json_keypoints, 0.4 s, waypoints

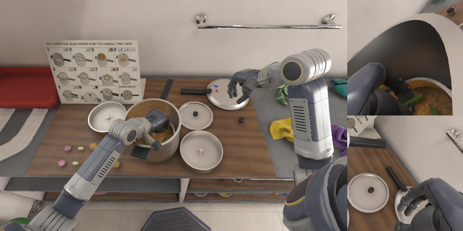R 458 -284 254, 0 0 -100, 97 26 0, 15, tips 15 31 125, 24 62 125, 6 62 126, -10 41 66, -21 39 60. L 485 -24 68, 17 -18 -97, -67 70 -24, 5, tips 15 -36 124, 24 -56 126, 6 -57 125, -10 -42 58, -22 -41 52. Base. Head -9 54. Camera 105 -12 694, 57 -9 -82, -15 -99 0
{"right": {"points": [457.7, -284.0, 374.4, 440.3, -288.7, 254.4, 474.7, -279.6, 254.3], "thumb": [14.8, 31.3, 124.7], "index": [23.6, 61.6, 125.3], "middle": [5.7, 62.0, 125.6], "ring": [-9.9, 40.6, 65.9], "little": [-21.0, 39.0, 59.6]}, "left": {"points": [465.0, -2.9, 184.5, 476.6, -15.0, 65.0, 493.5, -32.7, 71.1], "thumb": [15.3, -36.0, 124.5], "index": [23.7, -56.0, 126.0], "middle": [6.5, -56.5, 125.3], "ring": [-9.7, -42.1, 57.5], "little": [-21.6, -40.9, 52.4]}, "base": [0.0, 0.0, 0.000], "head": [-0.148, 0.951]}

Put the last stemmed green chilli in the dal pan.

{"right": {"points": [457.8, -283.9, 374.3, 440.5, -288.7, 254.4, 474.7, -279.6, 254.3], "thumb": [14.9, 31.1, 124.7], "middle": [5.7, 61.3, 125.6], "ring": [-10.0, 40.6, 65.1], "little": [-21.5, 39.3, 59.3]}, "left": {"points": [465.1, -2.5, 182.2, 474.5, -12.2, 61.9, 496.0, -34.8, 69.7], "thumb": [15.3, -31.5, 124.9], "index": [23.0, -60.7, 126.3], "middle": [6.6, -60.2, 125.7], "ring": [-9.9, -41.5, 58.0], "little": [-21.3, -41.0, 52.4]}, "head": [-0.146, 0.951]}
